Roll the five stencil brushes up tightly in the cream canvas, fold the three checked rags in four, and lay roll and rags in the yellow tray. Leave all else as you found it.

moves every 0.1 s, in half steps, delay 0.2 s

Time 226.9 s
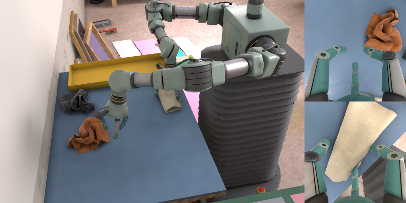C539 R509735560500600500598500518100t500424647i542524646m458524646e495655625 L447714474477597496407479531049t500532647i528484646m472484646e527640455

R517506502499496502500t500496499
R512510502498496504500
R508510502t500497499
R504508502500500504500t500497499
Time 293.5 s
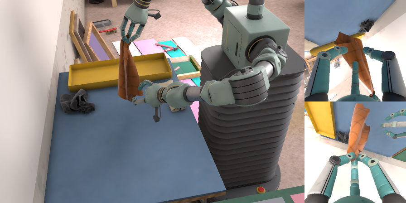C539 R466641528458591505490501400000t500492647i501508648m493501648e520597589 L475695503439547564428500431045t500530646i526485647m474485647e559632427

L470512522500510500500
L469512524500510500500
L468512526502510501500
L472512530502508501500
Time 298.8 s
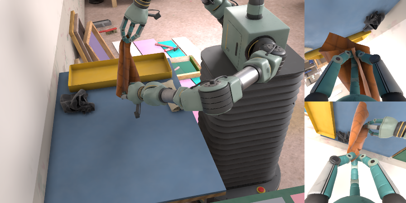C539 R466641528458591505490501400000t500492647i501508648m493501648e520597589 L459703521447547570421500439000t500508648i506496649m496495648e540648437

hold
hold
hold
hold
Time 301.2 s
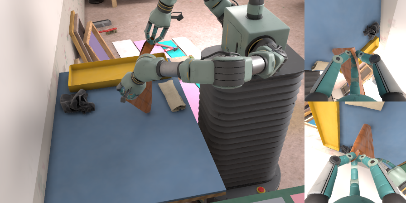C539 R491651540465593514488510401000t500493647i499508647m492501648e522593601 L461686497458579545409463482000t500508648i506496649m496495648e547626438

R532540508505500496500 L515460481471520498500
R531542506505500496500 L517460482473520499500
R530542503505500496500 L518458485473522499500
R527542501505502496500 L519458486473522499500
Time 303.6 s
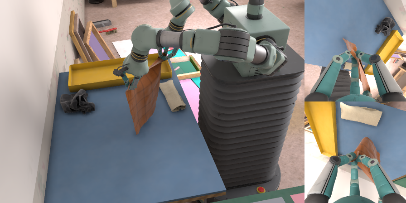C539 R502670540470593520488517402000t500493647i499508647m492501649e516600597 L468670489471593521410466526000t500508648i506496649m495495648e549609447

hold
hold
hold
hold
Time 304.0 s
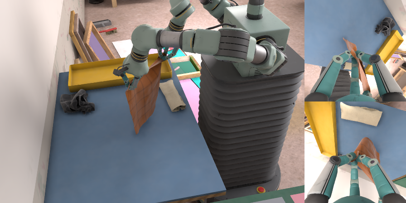C539 R502670540470593520488517402000t500493647i499508647m492501649e516600597 L468670489471593521410466526000t500508648i506496649m495495648e549609447

hold
R502498505
R497498510498504499500 L504498500501496498500
R492498514495506497500 L510498499501490498500e499510490
R484498521489508494500 L519498499504484497500e502514483
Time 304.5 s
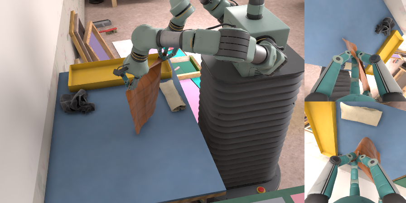C539 R502670540470593520488517402000t500493647i499508647m492501649e516600597 L468670489471593521410466526000t500508648i506496649m495495648e549609447

R478496527484510491500 L523500499505478496500
R472498530481514489500 L528500499505474496500
R468498533479516488500 L531500501506472494500
R467498532479518488500 L534498500507470495500
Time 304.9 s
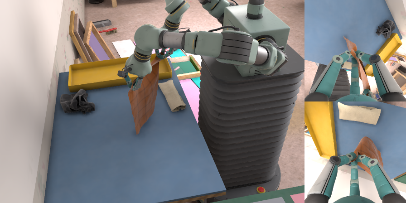C539 R499670543474595514483510402000t500493647i499508647m492501648e513601602 L471670488471594520407468516000t500508648i506496649m495495648e551610445

R468498530479518488500 L536498501507470495500
R467496527479518488500 L538498502507470495500
R467498527480516487500 L539498503506468494500e516502488
R465498526480516487500 L538498505506468494500e513508484
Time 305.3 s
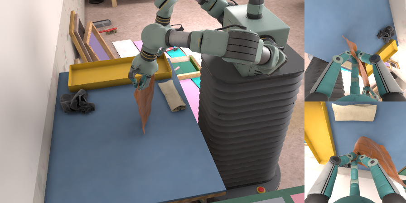C539 R494670547481598505475500403000t500493647i499508647m492501648e509606614 L476670489471594519405470501000t500508648i506496649m495495648e555609442

R466498525480518487500 L538498510506468494500m523515483e512508486
R465498522480518487500 L538498510507470495500e512500491
R465498522479518484500 L539498512507470495500e515494494
R464498519479518484500 L540498515507470495500e513492498
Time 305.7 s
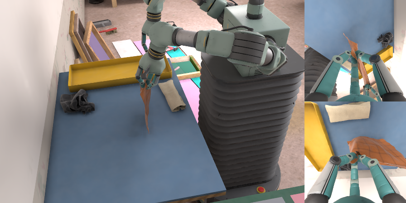C539 R487670550489599493464489407000t500493647i499509646m492501648e507612623 L483671489471594516406474480000t500508648i506496649m495495648e558609440

R464498517481518485500 L539498517507468495500
R465498515482518483500 L539498517507468495500
R464498512482516483500 L540498518506468497500
R465498510482516483500 L540498519505468496500
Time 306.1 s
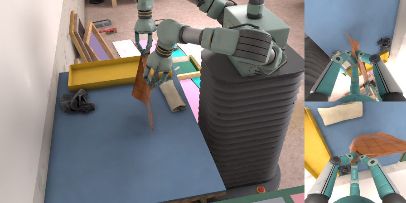C539 R482670552497598482455483413000t500493647i499509647m492502648e505618630 L489671492471594515409477464000t500508648i506496649m495495648e561607439

R465500510482518483500 L539498524505468496500
R466500509483518481500 L538498526507470495500
R465500506483518481500 L537498527507470495500
R467498502485516482500 L536498529507470495500
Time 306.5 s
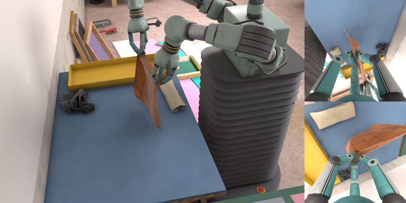C539 R476671553506595470443479421000t500493647i499509646m492502648e503624633 L496671495470595511419481445000t500508648i506496649m495495648e564605440

R468498501485516482500 L536498531506470497500
R472498501486514483500 L532498529506472497500
R477498501487512486500 L529498525505476498500
R481498501490510490500 L523498520505480498500
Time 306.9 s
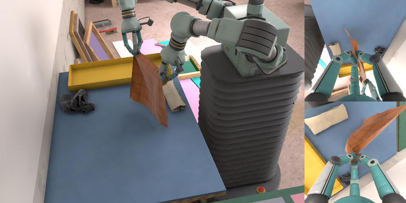C539 R470671553514591460433479429000t500493647i498509646m492501648e501629634 L502671500470595510429485431000t500508648i506496649m495495648e565602441

R488498500492506493500 L516498516504486497500
R493498501496504495500 L510498510503492499500
hold
hold
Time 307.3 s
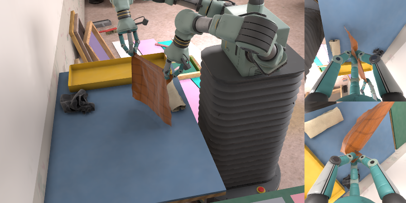C539 R467671552518587454428479434000t500493647i498508646m492501648e500632634 L505671503471595509438488423000t500509648i506496649m495495648e565600443

hold
hold
hold
hold
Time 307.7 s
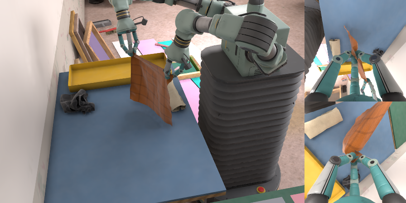C539 R467671552518587453428480434000t500493647i498508646m492501648e500633633 L506671504470595509438488422000t500509648i506496649m495495648e565600443

R503498499
hold
hold
hold
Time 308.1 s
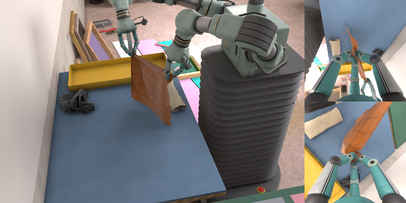C539 R467671552518587453428480434000t500493647i498508646m492501648e500633633 L506671504470595509438488422000t500509648i506496649m495495648e565600443

hold
hold
hold
hold
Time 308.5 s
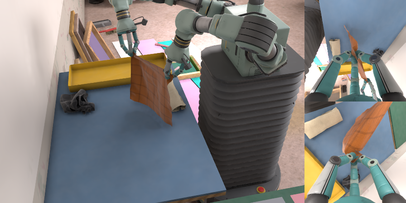C539 R467671552518587453428480434000t500493647i498508646m492501648e500633633 L506671504470595509438488422000t500509648i506496649m495495648e565600443

hold
hold
hold
hold
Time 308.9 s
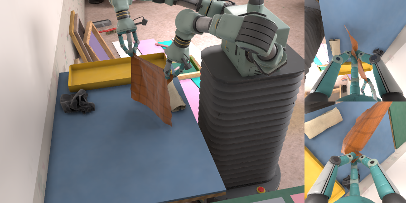C539 R467671552518587453428480434000t500493647i498508646m492501648e500633633 L506671504470595509438488422000t500509648i506496649m495495648e565600443

hold
hold
hold
hold
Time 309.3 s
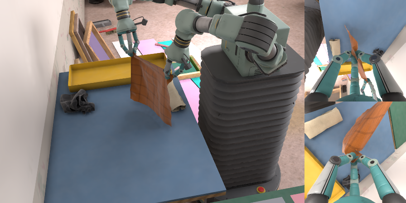C539 R467671552518587453428480434000t500493647i498508646m492501648e500633633 L506671504470595509438488422000t500509648i506496649m495495648e565600443

hold
hold
hold
R509498505501500503500 L507498504498500499500
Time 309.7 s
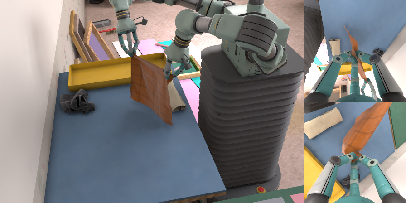C539 R467671552518587453428480434000t500493647i498508646m492501648e500633633 L506671504470595509438488422000t500509648i506496649m495495648e565600443

R514500508503498504500 L514498508
R523500513503498506500 L525498513496500498500
R530502516505498507500 L529498518497500496500
R535506519506498510500 L534502521496500495500
